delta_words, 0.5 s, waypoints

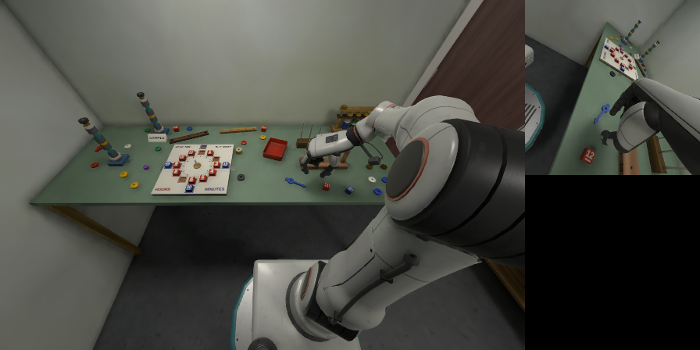R 211 533 460, 0 100 5, -96 -2 27, 25, tips 21 34 176, 22 99 178, 9 62 105, -14 57 94, -30 56 84. Base. Head 0 50. Camera 1410, 0 77 64, 100 0 0

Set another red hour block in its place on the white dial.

R right 63 down 27 near 8 tipnear 3 cw 2 close 1t500500500i500500500m500500500r500500500l500500499 B500500500 E501500
